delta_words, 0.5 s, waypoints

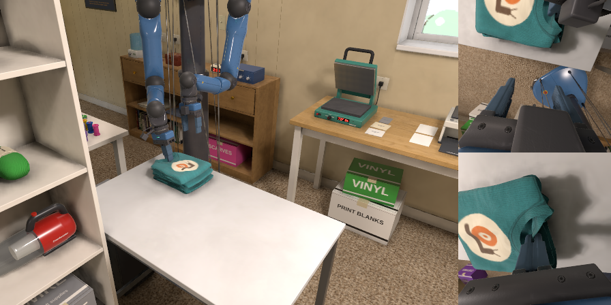R -253 757 1359, 22 96 -16, -78 27 56, 3. L -160 670 1480, 6 99 -16, -80 14 58, 70. Base. Camera 823, 1 47 88, 100 -2 0

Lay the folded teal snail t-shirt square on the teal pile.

R left 2 up 5 away 1 tipnear 2 tipright 3 open 2 B500500500
